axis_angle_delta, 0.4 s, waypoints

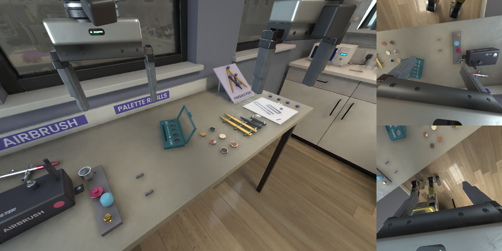R 335 -280 315, 0 0 -100, 0 -100 0, 110. L 403 21 293, 0 0 -100, 0 100 0, 110. Base. Head -17 37. Camera 124 -25 419, 77 -23 -60, -29 -96 0

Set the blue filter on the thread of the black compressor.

right position: -0.1 -0.1 0.0; rotation: 0.63 -0.78 -0.03 0.1
left position: 0.0 -0.1 0.0; rotation: 1.00 -0.10 0.02 0.1
base: 0.0 0.0 4.3
